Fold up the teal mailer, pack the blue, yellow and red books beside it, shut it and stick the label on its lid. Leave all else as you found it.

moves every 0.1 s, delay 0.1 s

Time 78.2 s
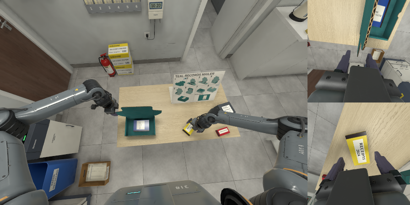C569 R582722281500600500428500569094e629597259 L431681303500600497503497400050e382581261

hold
hold
R499502500500520500500e499501501
R500504501500540500500
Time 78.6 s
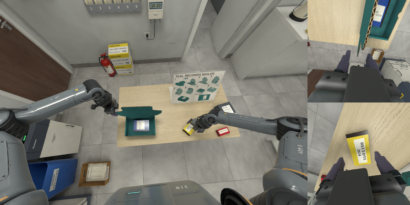C569 R582722281500600500437500577094e628597259 L432681303500600497503497400050e382581261

R500505501500547500500
R500505500500548500500
R499505500500548500500
R500505500500547500500e499507496
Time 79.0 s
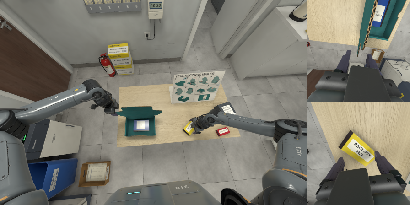C569 R582725281500600500504500600094e629601256 L432681303500600497503497400050e382581261

R500505500500547500500e499506497
R500505501500548500500
R500505500500548500500
R500505500500547500500
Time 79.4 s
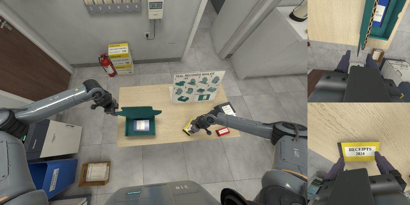C569 R582727281500600500570500572094e629604254 L432681303500600497503497400050e382581261

R500505501500547500500
R499504501500548500500e498507496
R500505500500548500500e498506496
R500505501500547500500
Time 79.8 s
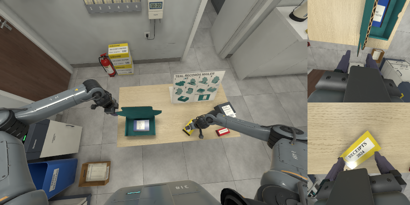C569 R582730281500600500600500498094e628608251 L431681303500600497503497400050e382581261

R500506500500547500500
R500508500500546500491
R500515500500538500500
R499520500500528500460
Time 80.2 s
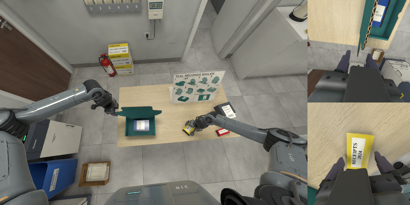C569 R582734282500600500582500443094e626613248 L432682303500600497503497400050e382581261

R499514500500515500460
R500504500500505500460
R501501500500500500490
R501501500500499500490
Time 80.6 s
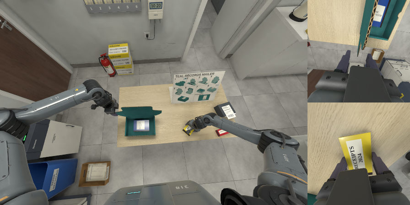C569 R582737282500600500574500432074e625615248 L432682303500600497503497400050e382581261

R501501500500499500490
R500497500e502496503
R500478500e510486502
R497456501e517477499
R492447501e515476499
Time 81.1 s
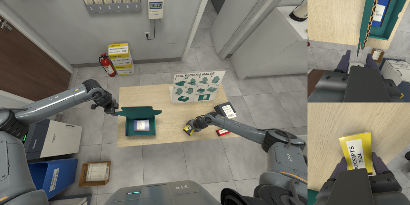C569 R581727282500600500574500433074e629609248 L432681303500600497503497400050e382581261

R486451500e510481501
R490471499
R496490500
R499499499500500500500
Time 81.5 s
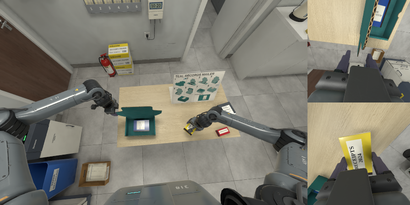C569 R577714282500600500574500433074e632605248 L431682303500600497503497400050e382581261

hold
hold
R475499501500484500500
R450499502500468500500
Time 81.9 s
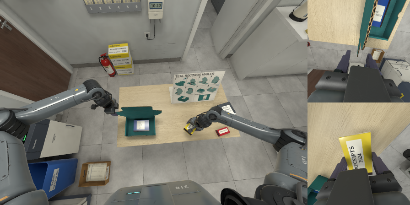C569 R574714281500600500580500440074e630606250 L432682303501600497503497400050e382581261

R437499503500462500500
R439498503500462500500e461520533
R442498502500463500500e457516533
R441498502500463500500e454514531
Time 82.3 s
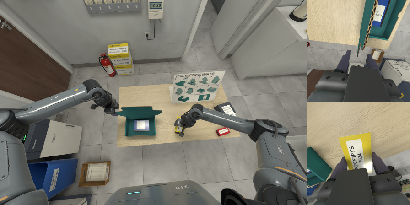C569 R547713282500600500600500494074e613615263 L432681303500600497503497400050e382581261

R440499501500463500500e450512529
R441499502500463500500
R441498502500463500500
R441498502500463500500
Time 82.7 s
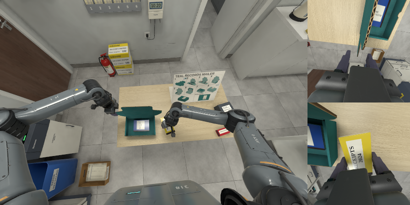C569 R520712283500600500587500549074e590619275 L432681303500600497503497400050e382581261

R441498502500463500500
R441498502500463500500e441494515
R442498501500463500500e440491512
R441499502500463500500e439490506
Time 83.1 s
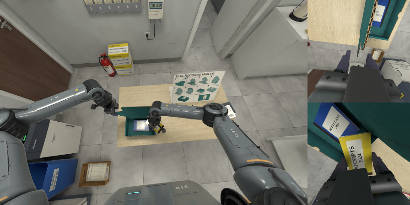C569 R491712284500600500540500592074e563618282 L431681303500600497503497400050e382581261

R442502502500463501500e438490500
R446509502500466501500
R464529501501477500500
R483545500501489500500
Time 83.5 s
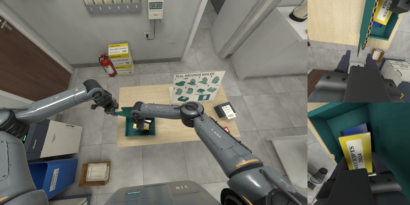C569 R472718285500600500500500600074e538616278 L431681303500600497503497400050e382581261

R496543499500496501500
R501530500501499501514
R502516501
hold
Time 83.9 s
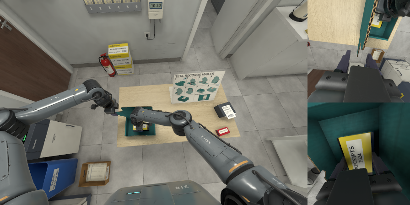C569 R471732285500600500496500600075e531621271 L432681303500600497503497400050e382581261

hold
hold
hold
hold
hold
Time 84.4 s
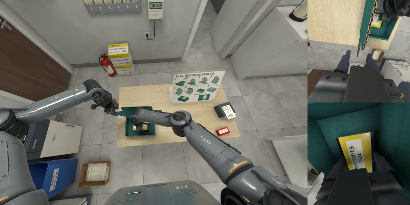C569 R471732285500600500496500600088e531621271 L432681303500600497503497400050e382581261

R500476498
R502453497499500500496e522482526
R515450499
R530462496500499499500
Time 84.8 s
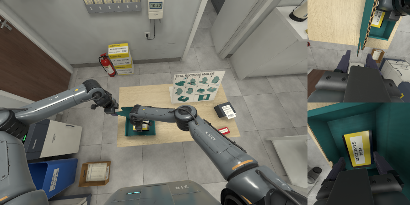C569 R475715283499600500496500600088e541615280 L431681303500600497503497400050e382581261

R545480494500498499500 L501500499
R555494494499498500500
R560500494499498500500
R559500494500498499500e556494503
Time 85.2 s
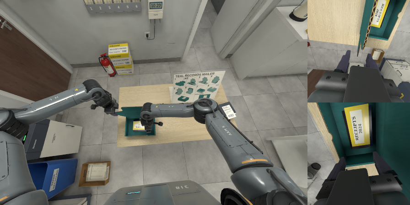C569 R499711281500600500493500600084e564614284 L432681303501600497503497400050e382581261

R558500494500497499500e554491500
R557500495e555491495
R558501495499498500500e555490491
R558501495499498500500e554488488
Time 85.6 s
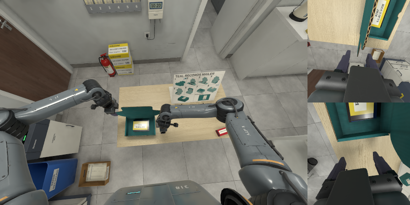C569 R525711279500600500489500599084e588610283 L432681303500600497503497400050e382581261

R558501496500498500500e553486484
R558501496500498500500e551484480
R558501496500498500500e549482477
R558501496500498500500
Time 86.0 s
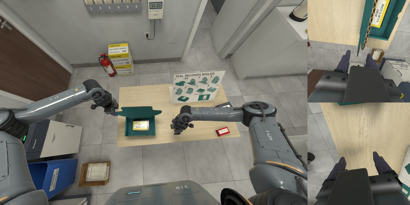C569 R550712277500600500486500599084e611603274 L432681303500600497503497400050e382581261

R557500497500498500500
R557500497500498500500
R558501497500498500500
R558501496500498500500
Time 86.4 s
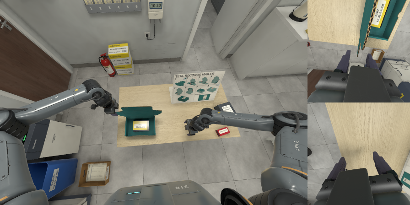C569 R576712276500600500483500599084e629594260 L432681303500600497503497400050e382581261

R558501496500498500500e527479469
R558501496500498500500e523478471
R557500497500498500500
R558500497
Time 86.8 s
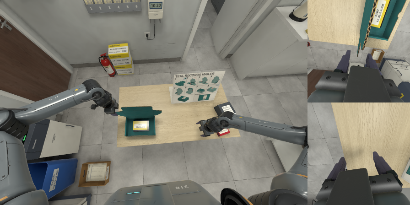C569 R598712274500600500480500598084e640586247 L432681303500600497503497400050e382581261

R558500497500498500500
R558500496500498500500
R557501496500498500500
R557501497500498500500
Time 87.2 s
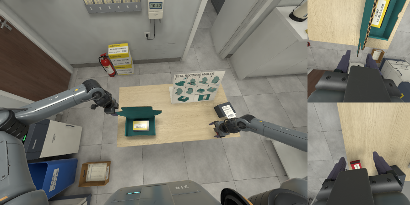C569 R627713272500600500477500597084e644580236 L432681303500600497503497400050e382581261

R558501497
R556504496500498500500
R546519497
R532531499
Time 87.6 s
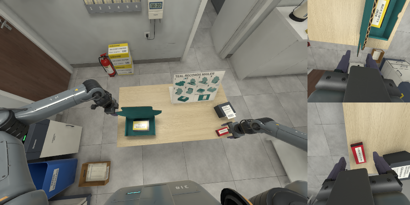C569 R650718271499600500475500597084e645581234 L432681303500600497503497400050e382581261

R515523500
R504508500
hold
hold
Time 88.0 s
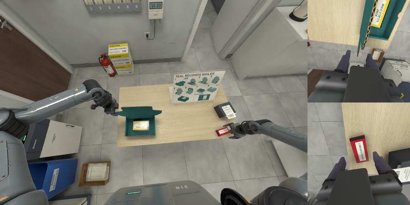C569 R652722271499600500475500597084e643585238 L432681303500600497503497400050e382581261

R500518502500497500500e492512514
R502534504500495500480
R499535504
R500527500
